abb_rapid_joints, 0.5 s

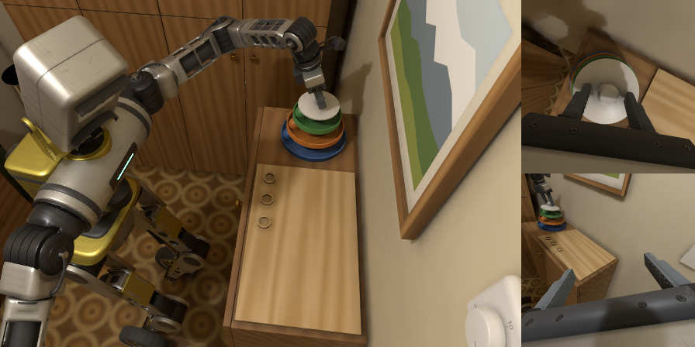R joints 10 59 52 110 117 -90 132, 353 -382 286, 66 71 -25, 73 -53 42, 110. L joints 95 66 -69 97 -101 102 48, 484 388 166, 32 12 -94, 36 -93 1, 54. Torso joints 384. Base. Camera 522 -406 881, -14 57 -81, 97 26 1
T_ROB_R: MoveAbsJ [10.4,59.4,51.7,109.9,116.7,-90.3,132.4], vmax, fine, tool0;
T_ROB_R: g_MoveTo 110.0;
T_ROB_L: MoveAbsJ [95.1,65.9,-69.0,96.8,-100.6,102.3,48.4], vmax, fine, tool0;
T_ROB_L: g_MoveTo 54.2;
Set_torso [384.0];
Set_base [0.0,0.0,0.0];

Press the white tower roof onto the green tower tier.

T_ROB_L: MoveAbsJ [99.9,65.1,-65.4,105.0,-96.9,108.7,53.7], vmax, fine, tool0;
Set_base [0.1,0.0,0.0];
